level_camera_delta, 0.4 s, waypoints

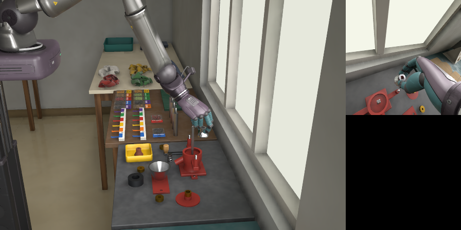R 108 534 1175, 19 96 21, 74 0 -67, 14, tips 14 32 124, 24 61 125, 6 61 125, -10 43 56, -22 42 51. Base. Camera 751, 0 38 92, 100 0 0

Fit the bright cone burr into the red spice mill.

R469471572500476500486t501513496i499493497m500495498r500501500l500500500 B500500500
